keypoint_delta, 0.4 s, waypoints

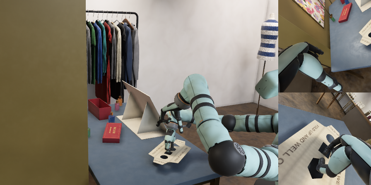R 180 668 1288, 5 100 -2, -52 1 -86, 4, tips 14 27 91, 15 49 92, 5 38 53. L 126 400 964, 0 100 0, 82 0 -57, 61, tips 13 11 103, 13 -89 104, 5 -37 62. Base. Camera 707, 1 27 96, 100 -3 0

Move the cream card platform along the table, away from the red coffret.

R501534500496500498501500505t501506497i501493496m500500500 L500500501497499502505500497t500500500i500500500m500500500 B500500500
